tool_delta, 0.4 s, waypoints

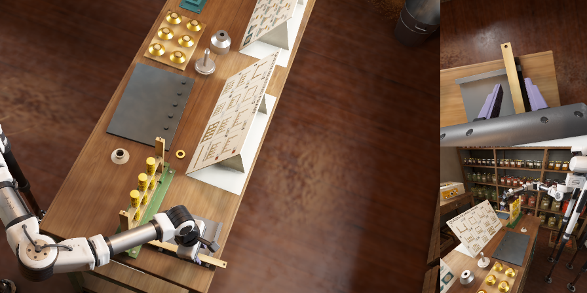R 122 1552 486, 32 94 -9, -29 0 -96, 41. Base. Camera 2404, 10 87 48, 99 -12 0

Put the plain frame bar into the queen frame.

R491501526501499500500 B500500500
